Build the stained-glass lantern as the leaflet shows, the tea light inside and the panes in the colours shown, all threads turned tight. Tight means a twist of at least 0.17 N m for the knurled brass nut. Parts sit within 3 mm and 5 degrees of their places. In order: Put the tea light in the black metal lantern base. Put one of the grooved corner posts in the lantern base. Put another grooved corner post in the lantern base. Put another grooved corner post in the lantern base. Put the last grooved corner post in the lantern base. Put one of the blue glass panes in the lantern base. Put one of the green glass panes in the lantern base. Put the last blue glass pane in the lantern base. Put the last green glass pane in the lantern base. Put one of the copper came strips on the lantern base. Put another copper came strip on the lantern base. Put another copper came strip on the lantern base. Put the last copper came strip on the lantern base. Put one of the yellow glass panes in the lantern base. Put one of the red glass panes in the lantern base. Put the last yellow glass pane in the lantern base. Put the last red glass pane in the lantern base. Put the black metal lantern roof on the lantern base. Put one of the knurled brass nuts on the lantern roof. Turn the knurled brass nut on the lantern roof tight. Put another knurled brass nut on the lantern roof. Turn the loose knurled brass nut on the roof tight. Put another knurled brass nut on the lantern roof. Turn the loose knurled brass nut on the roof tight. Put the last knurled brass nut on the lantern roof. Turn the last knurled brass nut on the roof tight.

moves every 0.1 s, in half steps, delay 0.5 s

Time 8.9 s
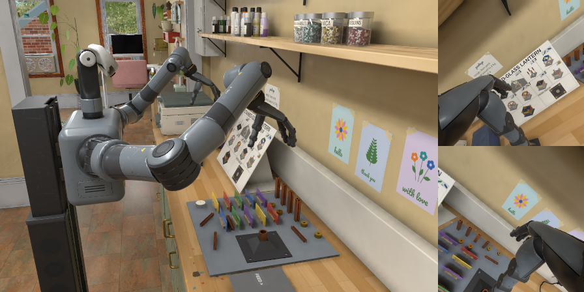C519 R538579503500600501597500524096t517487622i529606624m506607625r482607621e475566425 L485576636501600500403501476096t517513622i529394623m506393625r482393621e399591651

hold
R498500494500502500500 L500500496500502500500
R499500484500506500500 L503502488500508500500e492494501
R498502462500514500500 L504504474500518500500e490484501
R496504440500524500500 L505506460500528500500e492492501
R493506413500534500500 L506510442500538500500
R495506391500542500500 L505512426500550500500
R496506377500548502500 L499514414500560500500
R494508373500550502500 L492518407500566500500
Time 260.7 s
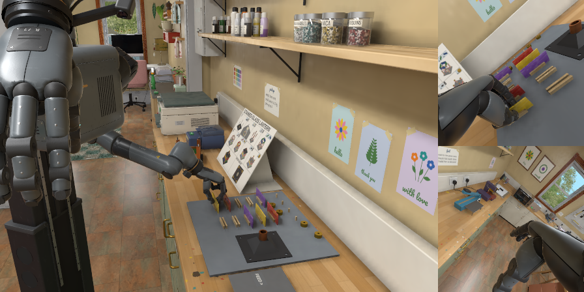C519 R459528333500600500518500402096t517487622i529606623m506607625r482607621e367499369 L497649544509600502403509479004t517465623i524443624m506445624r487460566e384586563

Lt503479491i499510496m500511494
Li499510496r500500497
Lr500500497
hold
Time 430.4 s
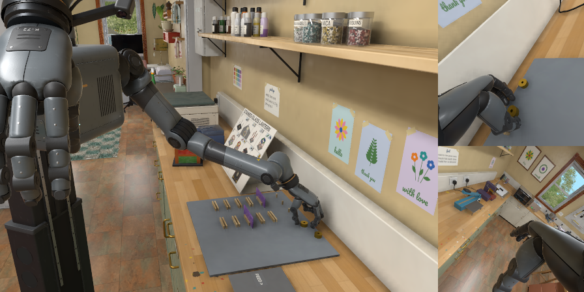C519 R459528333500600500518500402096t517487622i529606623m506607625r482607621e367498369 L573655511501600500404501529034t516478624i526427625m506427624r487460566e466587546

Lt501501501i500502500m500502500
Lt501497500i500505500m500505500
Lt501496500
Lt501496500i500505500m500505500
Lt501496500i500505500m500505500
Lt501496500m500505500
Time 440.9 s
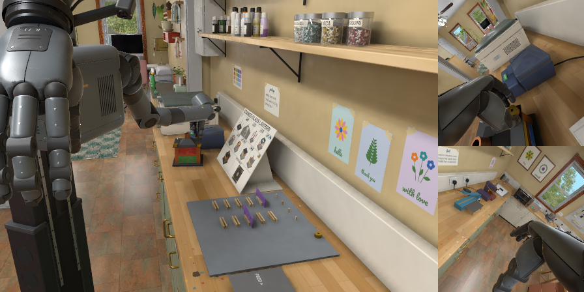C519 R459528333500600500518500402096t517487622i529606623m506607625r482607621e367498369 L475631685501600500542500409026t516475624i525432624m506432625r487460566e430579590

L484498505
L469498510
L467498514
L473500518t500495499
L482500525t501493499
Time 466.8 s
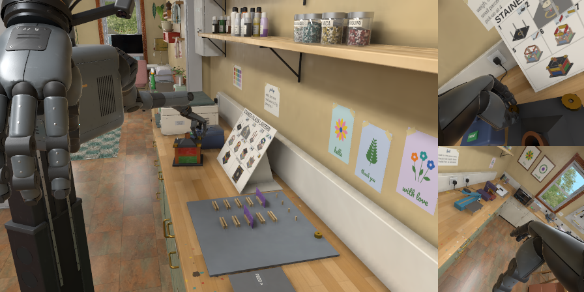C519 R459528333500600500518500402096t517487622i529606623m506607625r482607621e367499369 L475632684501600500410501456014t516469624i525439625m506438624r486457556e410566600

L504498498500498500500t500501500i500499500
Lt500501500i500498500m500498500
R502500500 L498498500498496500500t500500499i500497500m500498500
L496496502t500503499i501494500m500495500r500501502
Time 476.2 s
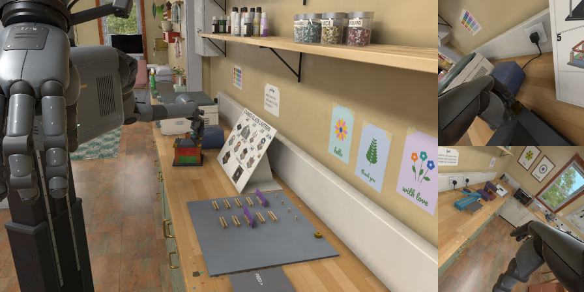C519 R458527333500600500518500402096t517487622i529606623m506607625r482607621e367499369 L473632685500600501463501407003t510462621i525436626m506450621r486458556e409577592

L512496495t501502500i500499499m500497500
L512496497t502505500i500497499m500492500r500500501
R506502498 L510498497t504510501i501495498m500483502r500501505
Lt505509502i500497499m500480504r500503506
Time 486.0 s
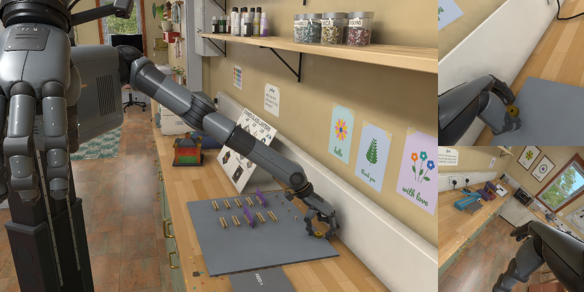C519 R458528333500600500518500402096t517487622i529606623m506607625r482607621e367498369 L581655495500600500405500530036t517480623i526427624m506427624r487460567e486560511

L492504497
hold
Lt501502501
hold
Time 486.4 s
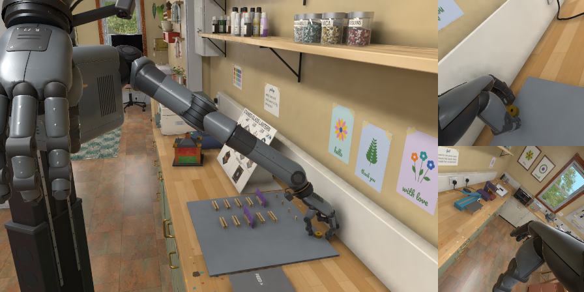C519 R459528333500600500518500402096t517487622i529606623m506607625r482607621e367498369 L580655495500600500404500530036t516479623i526426624m506427624r487460567e485559509

Lt501498500i500502500m500503500
Lt501495500i500504500m500505500
L498506498i500504500
Li500504500m500505500
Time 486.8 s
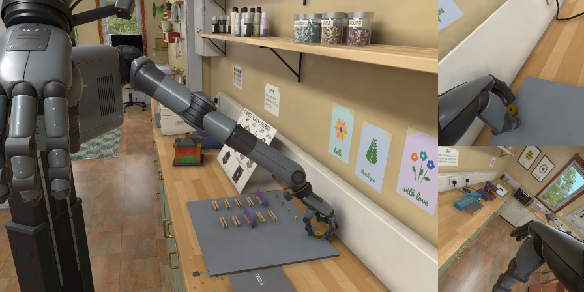C519 R459528333500600500518500402096t517487622i529606623m506607625r482607621e367498369 L580655494500600500404500530034t516478624i526427624m506427624r487460567e485558508

Lt501495500i500504500m500505500
Lt501494500i500504500m500505500
Li500504500m500505500
Lt501492499i500504500m500505500
Lt501491499i500504500m500505500
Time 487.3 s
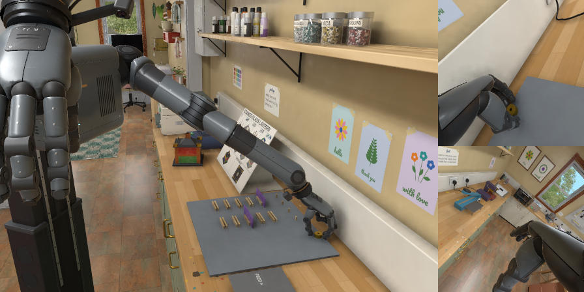C519 R458528333500600500518500402096t517487622i529606623m506607625r482607621e367498369 L579655494500600500405500530028t516476624i526431624m506432624r487460567e485559508

Li500504500m500501500
Lt501496499i500504500
Li500504500
Li500505500
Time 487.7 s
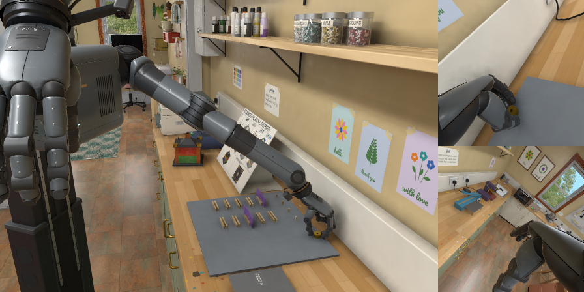C519 R458528333500600500518500402096t517487622i529606623m506607625r482607621e367498369 L579654494500600500405500530022t515475624i525436624m506438625r487460567e485558508

Li500505500
Lt502490498i500501499m500503499
L500506500t503481495i500505497m500507497r500499498
Lt504473492i499508496m500510495r500500497
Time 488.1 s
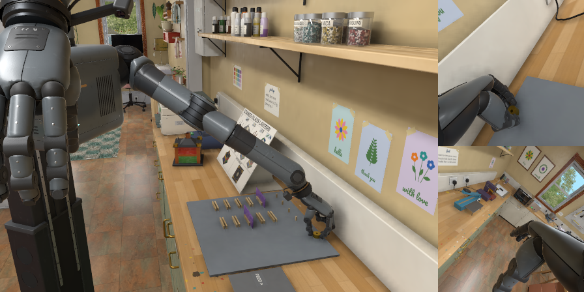C519 R458528333500600500518500402096t517487622i529606623m506607625r482607621e367498369 L579655494500600500405500530019t515475624i525441625m506438625r487460567e485558508

Lt504472491i499510496m500510495r500500497
Lr500500497
Lr500500497
Lr500500497
Lt503474492r500500497
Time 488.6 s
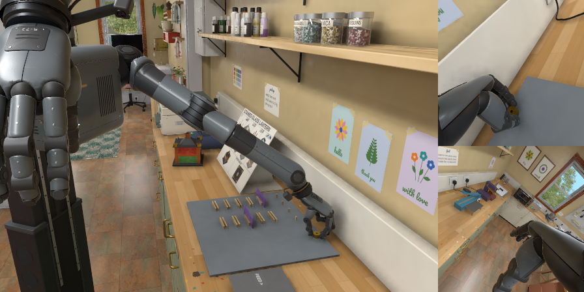C519 R458528333500600500518500402096t517487622i529606623m506607625r482607621e367498369 L579655494500600500404500530016t516473624i524443624m506440624r487460565e485559508

hold
L502504500r500499497
L502492500
L504476500
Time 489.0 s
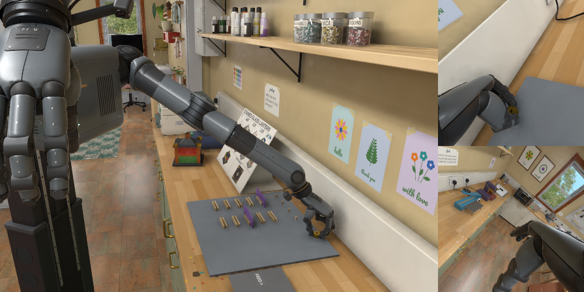C519 R458528333500600500518500402096t517487622i529606623m506607625r482607621e367498369 L579655494500600500404500530015t516473624i524443624m506440624r487460561e485558508

L502454504500498498500t503479493i499509497m500510496r500499499
L495438516500494500500t502483495i499507498m500509497e505428452
L482438539502484502500t502482495i499508497m500509496r500499499e509416458
L472448566506474502500t502480494i499510496m500511495e506420466
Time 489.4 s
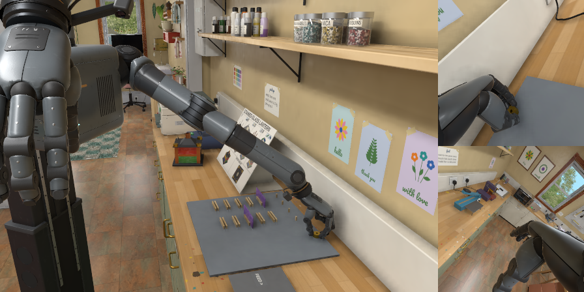C519 R458528333500600500518500402096t517487622i529606623m506607625r482607621e367499369 L579655494500600500404500530015t516472624i524443624m506440624r487459558e485558507

L462452590508466503500t502477493i499511496m500512495
L459452606508462503500t503476492i499511496m500512495
L455450613508460501500
L453452615510460499500
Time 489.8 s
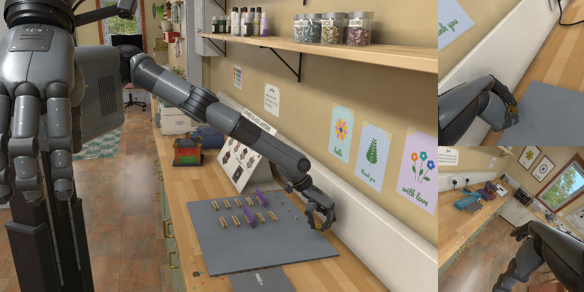C519 R459528333500600500518500402096t517487622i529606623m506607625r482607621e367499369 L579645497501600500404501526015t516471624i525442625m506439625r487458557e486544498

L449454615512462499500e493468486
L445458615512462497500e497464492
L443460617510464493500e502466500
L443462615510468493500e504466506
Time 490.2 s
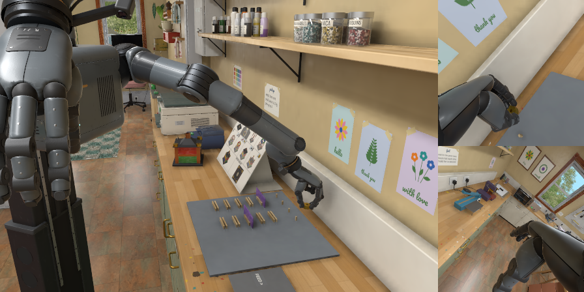C519 R459528333500600500518500402096t517487622i529606623m506607625r482607621e367499369 L572635517499600505400499501015t515471624i524442624m506439625r486458556e485530492

L441464614513470491500t503480494i499510497m500511495e509474513
L437468612513472491500t502483495i499508497m500510496e507484510
L435468610511474489500e507496510
L435468608511476487500e507512508
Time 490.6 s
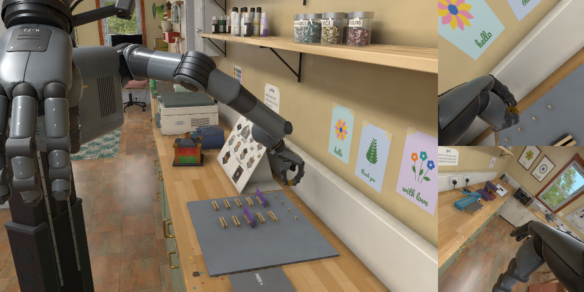C519 R459528333500600500518500402096t517487622i529606623m506607625r482607621e367499369 L561625541500599512404504473014t515471624i524442624m506439625r486458556e484523490

L433470610513478487500e509522511
L431470610513480485500e511526515
L429476610511482485500e511548521
L429476610509486485500e511562521
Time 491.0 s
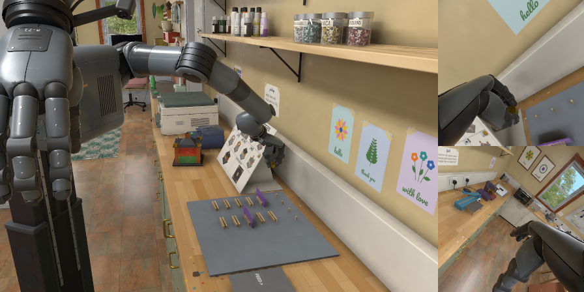C519 R459528333500600500518500402096t517487622i529606623m506607625r482607621e367498369 L549618566504598521412514454015t516472624i524442625m506439625r486458556e485520492

L427480606509488485500e510572531
L423482605507490482500t502481494i499509496m500511495e513574545
L421484603507494484500t502478493i499510496e516572561
L419486603505496486500t503476492i499511496m500513494e517568577
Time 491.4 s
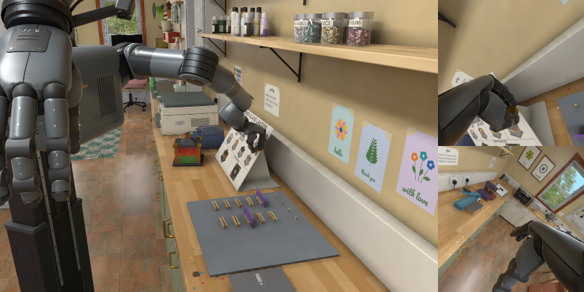C519 R459528333500600500518500402096t517487622i529606623m506607625r482607621e367499369 L534612589510595530423527442015t516472624i524442624m506439625r486458556e487526495

L417490603503498486500e514564593
L415494603499500488500e504572602
L413500603497500492500e495572614
L411504601492500494500e488560623
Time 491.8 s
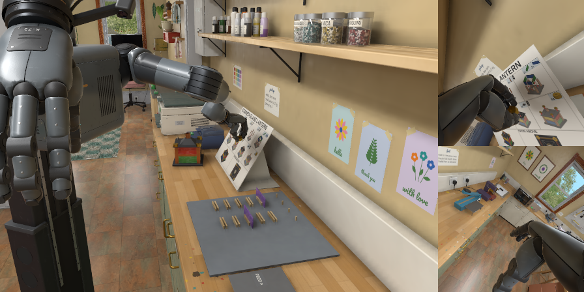C519 R459528333500600500518500402096t517487622i529606623m506607625r482607621e367499369 L517607615519591537432539438015t515472624i524442624m506439625r486458556e491541504

L410508596488500495500e480546631
L408514592486500501500e468536630
L406520590482498505500e458530626
L404524590477494509500e448524619
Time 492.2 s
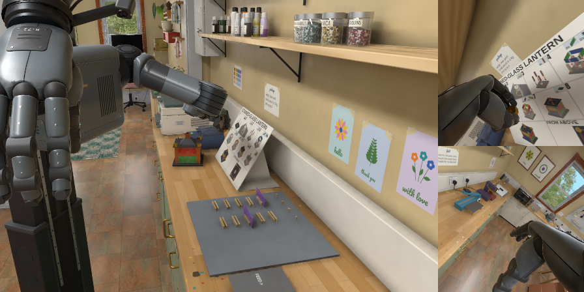C519 R459528333500600500518500402096t517487622i529606623m506607625r482607621e367499369 L499606637526590536436544437014t515471624i524442624m506439625r486458556e492556526

L404530586477490513500e441518608
L405536582477486515500
L409542576477482519500
L413544571479478521500
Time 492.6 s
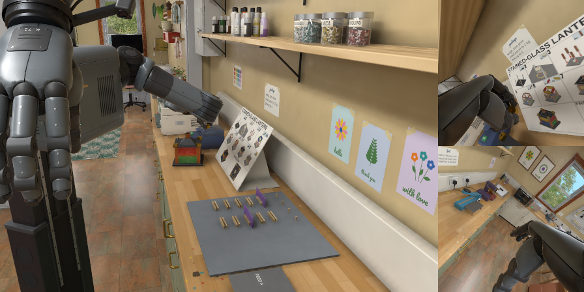C519 R459528333500600500518500402096t517487622i529606623m506607625r482607621e367499369 L483609655527592528436539433014t515471624i524442624m506439625r486458556e486564553

L426544557483478519500
L443540544489480517500e444522531
L462530528493484512500e459520515
L477522515497490508500
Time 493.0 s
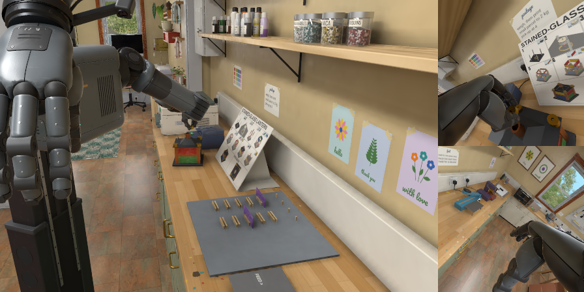C519 R459528333500600500518500402096t517487622i529606623m506607625r482607621e367499369 L462616673516598512439520423014t515471623i524442624m506439625r486458556e472568575

L490510505
L498504500t502483495i499508497m500510495r500499500
hold
hold
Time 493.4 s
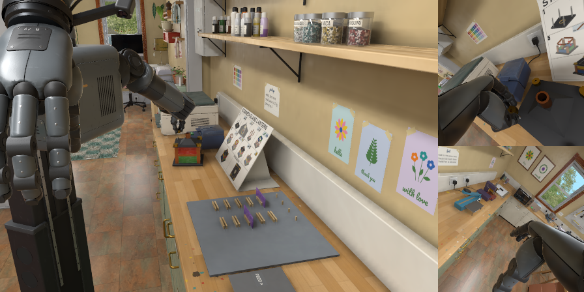C519 R459528333500600500518500402096t517487622i529606623m506607625r482607621e367499369 L447625684502600501449502414014t515471623i524442624m506439625r486458556e460571584

hold
hold
hold
hold
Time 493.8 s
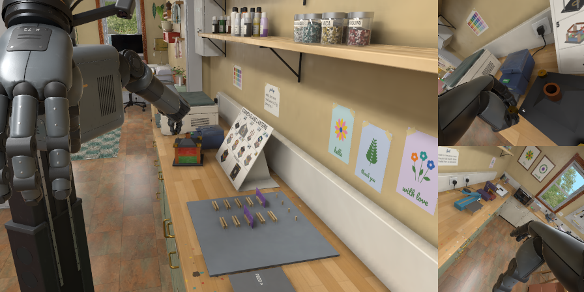C519 R459528333500600500518500402096t517487622i529606623m506607625r482607621e367498369 L445627686500600501452501412015t515472624i524442624m506439625r486457556e458572584

hold
L502500500
hold
L502500500498500500500
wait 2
L508502495500502502500
L519508491498504502500
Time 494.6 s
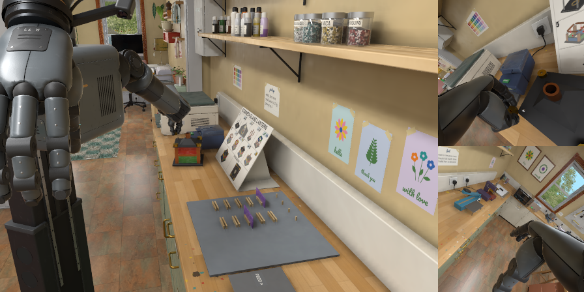C519 R459528333500600500518500402096t517487622i529606623m506607625r482607621e367498369 L445627686500600501452501412015t515472624i524442624m506439624r486457556e459572584

L521512491498504502500
L514514495
L508514499500502502500
L502512500
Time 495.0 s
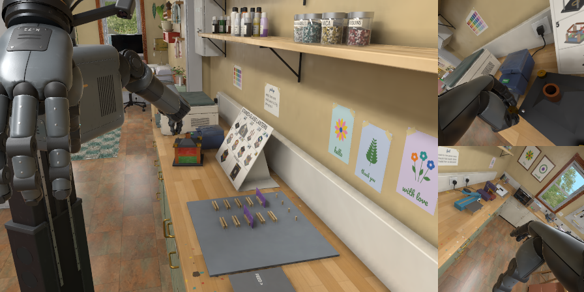C519 R459528333500600500518500402096t517487622i529606623m506607625r482607621e367498369 L445627686500600500452500412015t515472624i524442624m506439624r486457556e459572584

L498510500500500500500
L498510500
hold
L500500500t502482495
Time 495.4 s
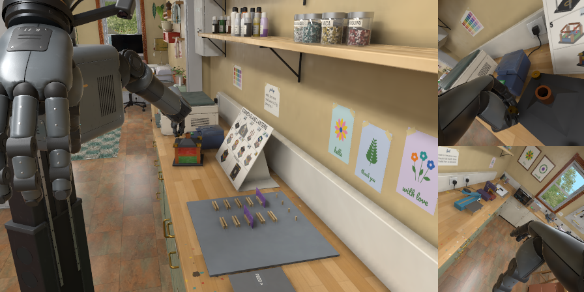C519 R459528333500600500518500402096t517487622i529606623m506607625r482607621e367498369 L449630684498600499450498414015t515472624i524442624m506439624r486457556e459572583

Lt502483495m500509496
hold
L500500500500502500500
L500500500500510500500
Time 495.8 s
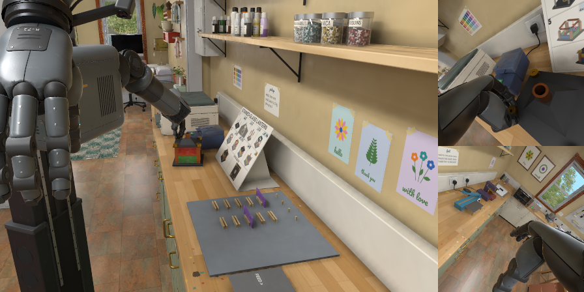C519 R459528333500600500518500402096t517487622i529606623m506607625r482607621e367498369 L449632684498600499450498414015t515472624i524442624m506439624r486457556e459573583

L500500500500522500500e477508509
L500500498500542500500
L500500498500558500500
L500500498500556500500
L500500498500548500500t501480494m500510496
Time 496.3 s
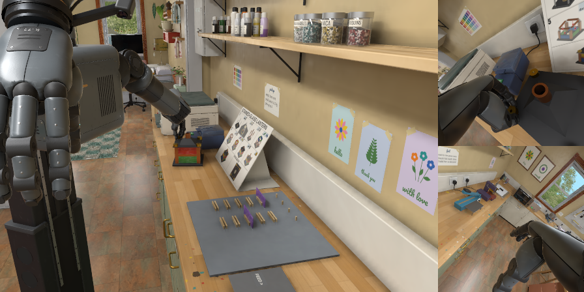C519 R459528333500600500518500402096t517487622i529606623m506607625r482607621e367498369 L449632684498600499448499414015t515472624i524442624m506439624r486457556e458573583

R500500500 L502500498500552500500t501478493i499509496m500511495
L500500498500560500500t501486496i500506498m500507497
L500500500500550500500t501495499i500502500m500502499
L500500500500532498500t501500500i500499500m500499500
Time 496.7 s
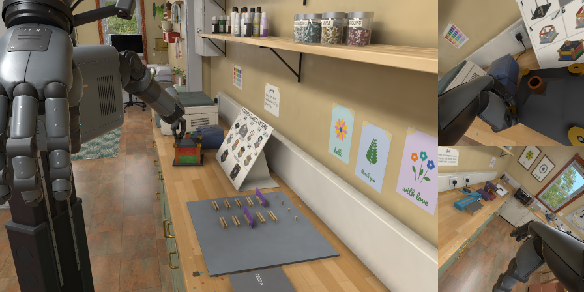C519 R459528333500600500518500402096t517487622i529606623m506607625r482607621e367499369 L449632684498600500424498435015t516472624i524442624m506439624r486457556e449573588

L500498502t500501500i500499500m500498500
L498496504498502496500t500501500i500498500m500498500
L494496504498498496500t500502500i500497500m500497500
L496498504500494498500t499503500i500496500m500496500
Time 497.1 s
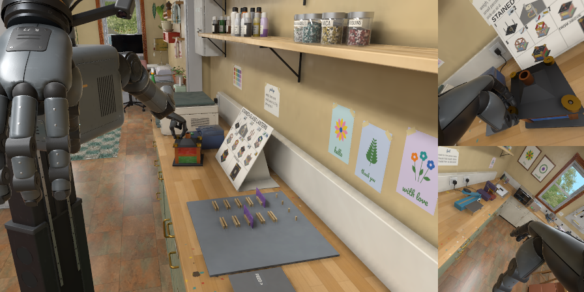C519 R459528333500600500518500402096t517487622i529606623m506607625r482607621e367498369 L448632683498600501405498470015t515473624i524443624m506439624r486457556e439568596

L498502502500488500500i500496500
L500500500500476500500t500501500
L500500500500450500500t500498500i500496500m500498500r500501503
L500502498500424500500t501498499i500496500r500503506e572540442
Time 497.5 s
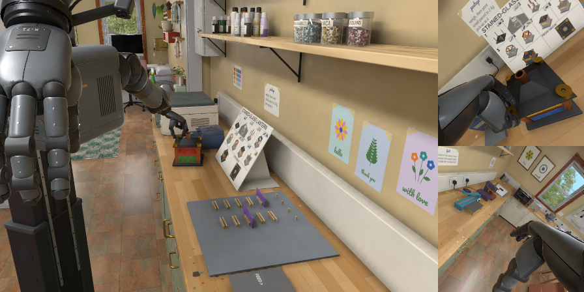C519 R459528333500600500518500402096t517487622i529606623m506607625r482607621e367498369 L448631684500600500402500479020t516475624i525440624m506437624r486457556e436566599

L500500498500410500500t501498499r500503506
L500500498500404500500t501499500r500501506
L500502500500402500500r500500505e578506443
L500502500500402500500
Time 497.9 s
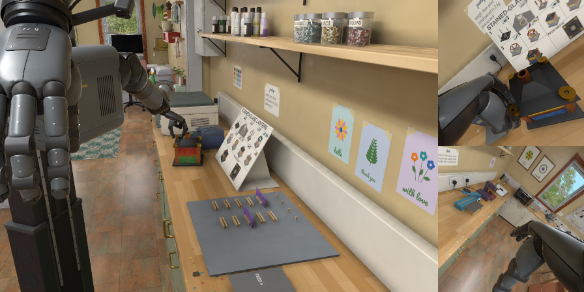C519 R458528333500600500518500402096t517487622i529606623m506607625r482607621e367498369 L448632684500600500409500459026t516477624i525435624m506434624r486457557e442571594

L500500500500402500500t500499500
L500500502500406502500
L502500502500408502500
L502500502500410502500
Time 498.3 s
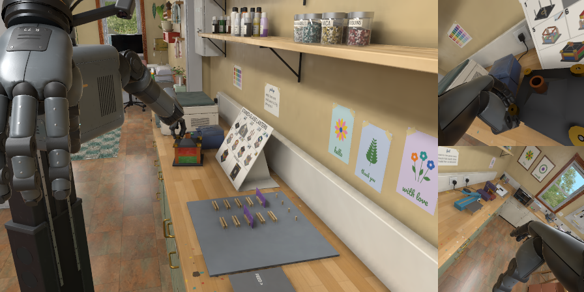C519 R459528333500600500518500402096t517487622i529606623m506607625r482607621e367498369 L448632684500600500447500415026t517475623i525432624m506432624r487460564e458575581

L502500502500410502500
L500500504500412502500
L498500504500430502500
L498500502502456502500
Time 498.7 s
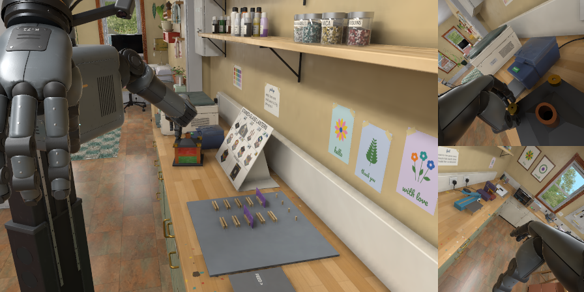C519 R459528333500600500518500402096t517487622i529606623m506607625r482607621e367498369 L448632684501600500523500403026t517475624i525432624m506432624r487459566e467573575

R500500500 L500498500502478500500
hold
hold
hold
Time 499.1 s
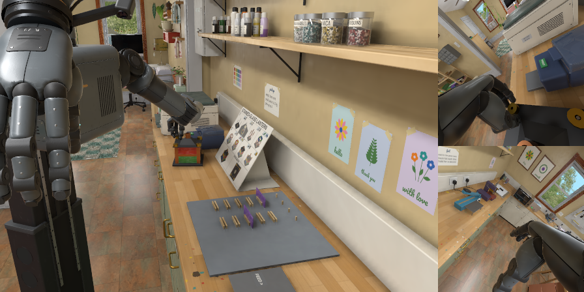C519 R459528333500600500518500402096t517487622i529606623m506607625r482607621e367498369 L448632684500600500574500433026t517475623i525432624m506432624r487459566e464572579

L482500499
L464500498
L462498500
L468498506
